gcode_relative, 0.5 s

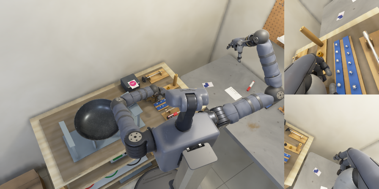R 373 -483 560, 0 0 -100, 100 0 0, 72, tips 15 -12 123, 15 106 124, 6 44 74, -10 40 66, -21 39 59. L 543 -145 62, 0 0 -100, -52 85 0, 9, tips 17 -30 106, 18 -64 108, 6 -44 74, -10 -40 66, -21 -39 60. Base. Camera -411 393 1478, 58 -23 -78, -35 -94 2

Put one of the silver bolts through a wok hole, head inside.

T1 G91 G1 X0.0 Y0.0 Z0.0 A0.0 B0.0 C0.0 S71.4
T2 G91 G1 X-0.1 Y1.8 Z-16.9 A0.0 B0.0 C0.0 S9.2
